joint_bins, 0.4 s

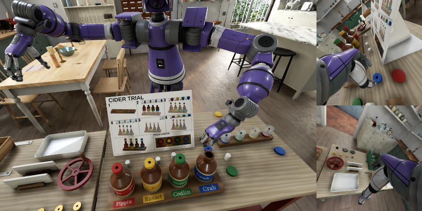R joints 105 73 -62 97 -104 81 -155, 516 -395 410, 0 0 -100, 100 -6 0, 96, tips 15 -12 123, 21 106 124, 4 106 125, -13 107 122. L joints 80 80 -94 95 122 -34 -66, 404 353 84, 0 0 -100, -57 82 0, 46, tips 15 -16 124, 24 -78 125, 6 -78 126, -10 -40 66. Torso joints 486. Base. Camera 871 262 643, -74 -26 -62, -30 95 -4

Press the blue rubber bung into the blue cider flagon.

128 128 128 128 128 128 128 255 128 128 128 128 128 128 128 128 128 128 128 128 123 125 128 124 133 131 121 124 128 128 128 128 128 128 128 128 128 128 128 128 128 128 128 128
